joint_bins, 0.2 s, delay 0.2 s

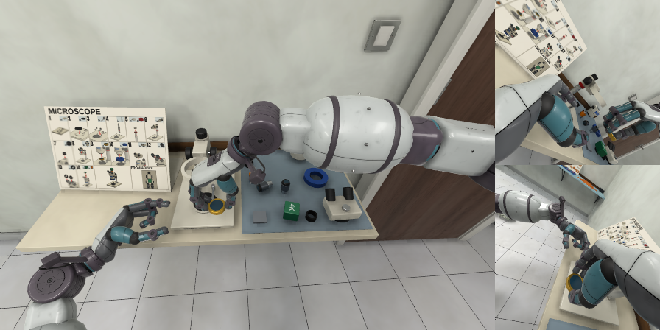R joints 109 38 -87 118 82 -56 -1, 579 61 899, -1 -3 -100, 16 99 -3, 39, tips 21 27 154, 33 87 155, 9 86 155. L joints 17 12 19 117 95 -57 20, 575 215 849, 16 -99 0, -99 -16 0, 42, tips 21 -15 153, 22 -101 155, 9 -54 93. Torso joints 396. Base. Head -3 43. Camera 232 -4 1352, 73 -4 -68, -5 -100 0

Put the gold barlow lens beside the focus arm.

127 109 127 110 144 127 101 52 128 128 128 128 128 128 128 128 128 128 128 128 128 128 128 128 91 128 128 128 128 128 128 128 128 128 128 128 128 128 128 128
